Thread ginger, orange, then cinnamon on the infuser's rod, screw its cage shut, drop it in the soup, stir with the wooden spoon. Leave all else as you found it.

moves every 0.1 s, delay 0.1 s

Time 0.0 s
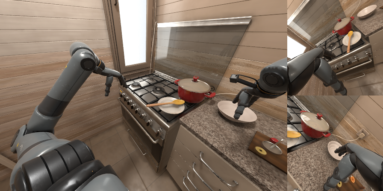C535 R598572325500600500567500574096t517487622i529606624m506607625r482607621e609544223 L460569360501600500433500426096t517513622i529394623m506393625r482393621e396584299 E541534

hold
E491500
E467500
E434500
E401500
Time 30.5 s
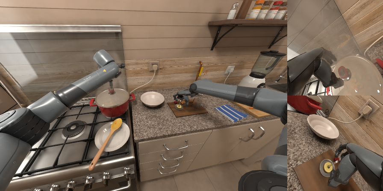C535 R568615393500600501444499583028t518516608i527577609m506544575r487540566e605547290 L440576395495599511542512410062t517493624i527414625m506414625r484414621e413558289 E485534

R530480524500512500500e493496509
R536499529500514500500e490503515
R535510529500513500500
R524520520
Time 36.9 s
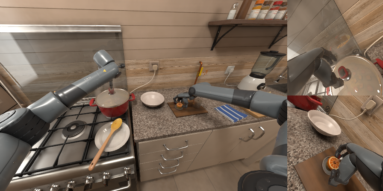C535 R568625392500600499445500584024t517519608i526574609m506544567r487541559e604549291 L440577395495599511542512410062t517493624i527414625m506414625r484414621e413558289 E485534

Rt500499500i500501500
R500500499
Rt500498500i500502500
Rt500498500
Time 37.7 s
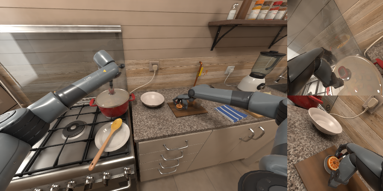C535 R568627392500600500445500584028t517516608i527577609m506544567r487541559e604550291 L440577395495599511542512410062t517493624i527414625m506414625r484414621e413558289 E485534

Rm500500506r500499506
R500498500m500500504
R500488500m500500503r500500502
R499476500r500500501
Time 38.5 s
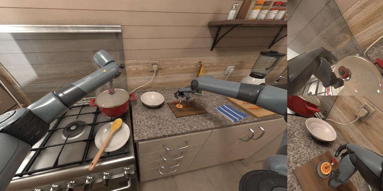C535 R568610393500600500445500584028t517515608i527577609m506544575r487540567e605546289 L440577395495599511542512410062t517493624i527414625m506414625r484414621e413558289 E485534

R500484500
hold
hold
hold
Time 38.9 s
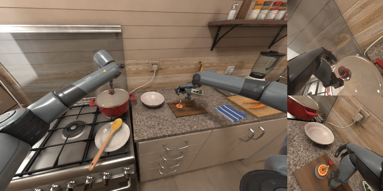C535 R568604393500600500445500584028t517515608i527577609m506544575r487540567e605544288 L440577395495599511542512410062t517493624i527414625m506414625r484414621e413558289 E485534

hold
Rt500499503i500503505m500500504
Rt500492511i501513513m500505523
Rt500481514i502522514m500529543
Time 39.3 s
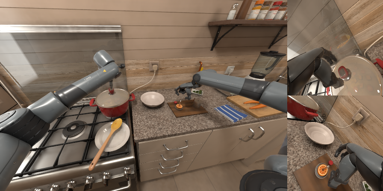C535 R568604393500600500445500584030t517515610i527579613m506544578r487540567e605544288 L440577395495599511542512410062t517493624i527414625m506414625r484414621e413558289 E485534

Rt500475510i502523507m500552542
Rm500554524
Rm500536506
Rt500496499i500502500m500516500
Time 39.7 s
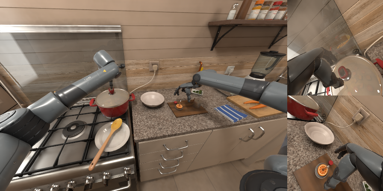C535 R568604393500600500445500584095t517489623i529605623m506597625r487540567e605544288 L440577395495599511542512410062t517493624i527414625m506414625r484414621e413558289 E485534

hold
Rt500499500
Rt500503501i499493502m500498500
R503499501501504500500t500508502i499488502m500492500
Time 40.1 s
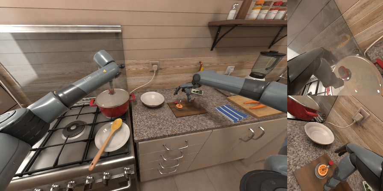C535 R568604393500600500445500584096t517487622i529606623m506607625r487540567e605544288 L440577395495599511542512410062t517493624i527414625m506414625r484414621e413558289 E485534

R507499503501509500500t500511502i499488501m500489500
R511500504501513500500t500511501i499490500m500489500
R514500505501517500500t500511500i499491500m500489500
R514500506501519500500t500510500i499490500m500489500
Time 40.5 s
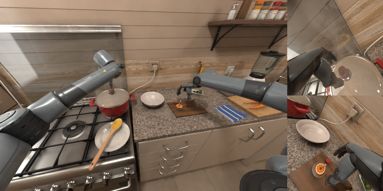C535 R572604394500600501459499591076t517500624i528591625m506594625r487540567e606543287 L440577395495599511542512410062t517493624i527414625m506414625r484414621e413558289 E485534

R514500506501518499500t500510500i499490500m500488500
R514500506501518499500t500510500i499490500m500488500
R514500506501519500500t500509500i499489500m500488500
R514499506502519500500t500509500i499488500m500487500
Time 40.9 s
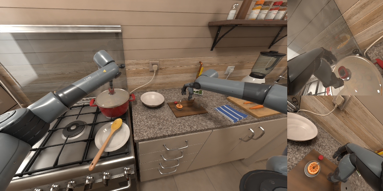C535 R578604397501600502486498599050t517512624i526578625m506579625r487540567e607543286 L440577395495599511542512410062t517493624i527414625m506414625r484414621e413558289 E485534

R514499506502518499500t500509500i499493500m500494500
R514500506501518499500t500510499i500496499m500495499e497499504
R514500506501518499500t500502499i500497499m500497499
R514499506502518500500t500501500i500499500m500498500
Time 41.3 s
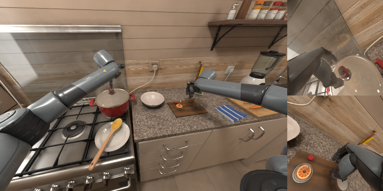C535 R585603400502600504514496599029t517523624i525568625m506569624r487540567e606543287 L440577395495599511542512410062t517493624i527414625m506414625r484414621e413558289 E485534

R514500506501519500500t500499500m500501500
R514500506501519499500t500504500i500498500m500499500r500500499
R514500506501518499500t500502500i500500499m500499500r500500501
R514500506501518499500t500502500i500499500r500501500
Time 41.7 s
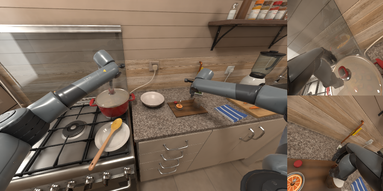C535 R591603402504600505541494591026t517524623i525567625m506568624r487540566e604545290 L440576395495599511542512410062t517493624i527414625m506414625r484414621e413558289 E485534

R514499506502518499500t500501500i500501500r500500501
R514499506502519500500
R514500506501518500500
R514501506501518499500
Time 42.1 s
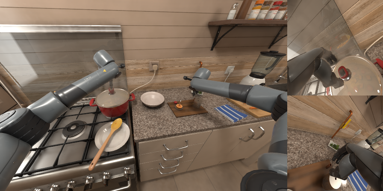C535 R598603405505600505565493576025t517525623i525567624m506567624r487540567e602547294 L440576395495599511542512410062t517493624i527414625m506414625r484414621e413558289 E485534

R515503507501517499500
R515511507501511499500
R513517505500505500500
R508514503
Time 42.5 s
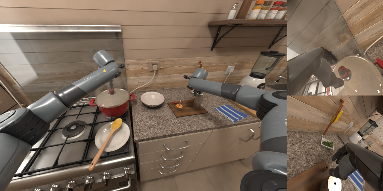C535 R604606408507600505579492560025t517526623i525567624m506567624r487540567e598550299 L441577395495599511542512410062t517493624i527414625m506414625r484414621e413558289 E485534

hold
R500500500
hold
hold
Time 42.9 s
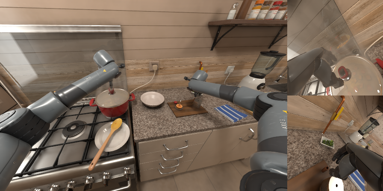C535 R605609408506600505580492560025t517526623i525567624m506567624r487540567e597552300 L440576395495599511542512410062t517493624i527414625m506414625r484414621e413558289 E485534

hold
hold
hold
R500499499
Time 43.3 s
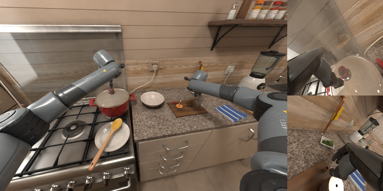C535 R605609408506600505579492560025t517526623i525567624m506567624r487540567e596552300 L440576395495599511542512410062t517493624i527414625m506414625r484414621e413558289 E485534

hold
hold
hold
R500490500500501500500e499494500
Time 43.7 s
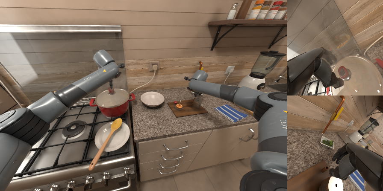C535 R606609408506600505579492560025t517526623i525567624m506567624r487540567e597552300 L440576395495599511542512410062t517493624i527414625m506414625r484414621e413558289 E485534

R500481500500502500500e498491501
R498485502500507499500
R497498503500512499500
R500510499500509500500
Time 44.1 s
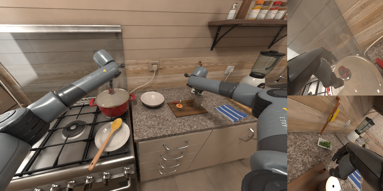C534 R605603409507600505584491554025t517526623i525567624m506567624r487540567e595550302 L440576395495599511542512410062t517493624i527414625m506414625r484414621e413558289 E485534

R504517494500504500500
R504512494
R502504497
hold
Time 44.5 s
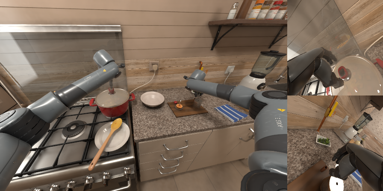C535 R606609407508600504587491548025t517526623i525567624m506567624r487540567e594552302 L440576395495599511542512410062t517493624i527414625m506414625r484414621e413557289 E485534

hold
hold
hold
R499508503
